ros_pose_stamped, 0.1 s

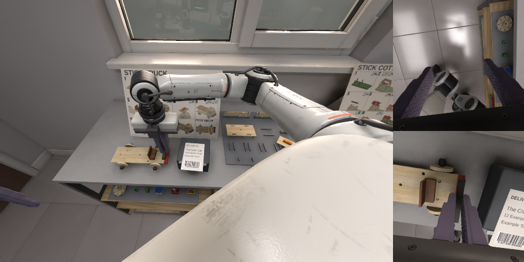R 435 -94 79, 0 0 -100, -56 -83 0, 10. L 380 280 147, -1 1 -100, 82 -57 -1, 86. Base. Head -33 49. Camera 136 -43 501, 55 -36 -75, -55 -84 0
right_pose: {position: {x: 0.4350, y: -0.0935, z: 0.0786}, orientation: {x: -0.956, y: 0.294, z: 0.001, w: 0.001}}
right_gripper: {position: 0.0099}
left_pose: {position: {x: 0.3800, y: 0.2799, z: 0.1470}, orientation: {x: -0.887, y: -0.461, z: 0.003, w: 0.006}}
left_gripper: {position: 0.0865}
base: {forward: 0.0000, left: 0.0000, turn_left: 0.000}
head: {pan: -0.578, tilt: 0.850}

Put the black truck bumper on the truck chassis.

right_pose: {position: {x: 0.4348, y: -0.0934, z: 0.0613}, orientation: {x: -0.956, y: 0.294, z: 0.000, w: 0.004}}
right_gripper: {position: 0.0002}
left_pose: {position: {x: 0.3800, y: 0.2795, z: 0.1471}, orientation: {x: -0.887, y: -0.461, z: 0.003, w: 0.006}}
base: {forward: 0.0000, left: -0.0001, turn_left: 0.000}
